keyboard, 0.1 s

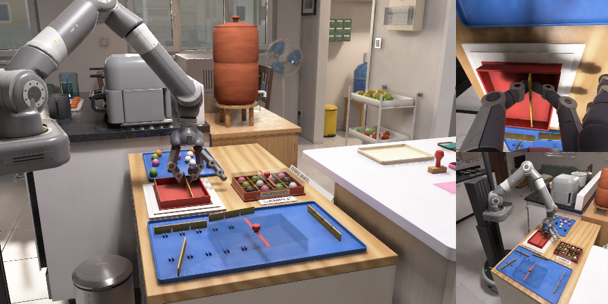R -148 494 1345, -6 98 -17, 98 9 19, 0, tips 0 -14 177, 30 124 158, 0 8 175, -30 124 158. Base. Camera 535, 0 29 96, 100 1 0

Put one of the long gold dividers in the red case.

> f2
